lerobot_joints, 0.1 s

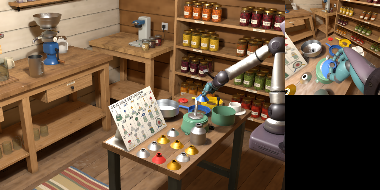R joints 45 23 50 116 91 -33 -39, 576 -51 273, 43 25 -86, 50 -87 0, 14, tips 17 26 107, 17 65 109, 6 45 63, -10 43 56, -22 42 51. Torso joints 685. Base. Camera -548 1798 1178, 61 -69 -39, -75 -66 0
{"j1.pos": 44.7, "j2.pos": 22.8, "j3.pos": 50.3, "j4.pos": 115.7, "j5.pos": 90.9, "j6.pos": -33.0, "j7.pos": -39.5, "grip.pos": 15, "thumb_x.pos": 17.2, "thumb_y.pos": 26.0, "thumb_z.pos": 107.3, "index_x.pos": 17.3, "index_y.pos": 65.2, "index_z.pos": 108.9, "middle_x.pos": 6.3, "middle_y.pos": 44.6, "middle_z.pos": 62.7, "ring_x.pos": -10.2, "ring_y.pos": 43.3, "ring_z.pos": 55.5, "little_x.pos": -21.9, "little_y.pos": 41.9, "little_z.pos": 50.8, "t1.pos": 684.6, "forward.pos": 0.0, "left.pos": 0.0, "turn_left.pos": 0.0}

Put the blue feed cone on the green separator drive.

{"j1.pos": 43.7, "j2.pos": 29.0, "j3.pos": 49.3, "j4.pos": 108.9, "j5.pos": 90.3, "j6.pos": -34.6, "j7.pos": -43.8, "grip.pos": 0, "thumb_x.pos": 17.1, "thumb_y.pos": 29.8, "thumb_z.pos": 104.6, "index_x.pos": 18.3, "index_y.pos": 57.9, "index_z.pos": 105.7, "middle_x.pos": 6.3, "middle_y.pos": 44.6, "middle_z.pos": 62.6, "ring_x.pos": -10.4, "ring_y.pos": 43.6, "ring_z.pos": 55.3, "little_x.pos": -21.4, "little_y.pos": 41.6, "little_z.pos": 51.3, "t1.pos": 685.1, "forward.pos": 0.0, "left.pos": 0.0, "turn_left.pos": 0.0}
